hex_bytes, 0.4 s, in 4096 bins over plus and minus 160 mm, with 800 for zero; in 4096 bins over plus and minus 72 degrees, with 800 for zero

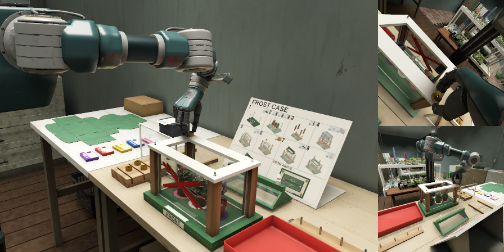R 8 351 1052, 0 100 1, -60 1 -80, 31, tips 15 24 125, 24 70 125, 6 70 125, -10 40 66, -22 40 59. Base. Camera 565, 0 30 95, 100 -1 0

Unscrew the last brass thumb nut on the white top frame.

8057FD80E80D807D75AC280080080080080080080080080080080080080B7F3809800800800
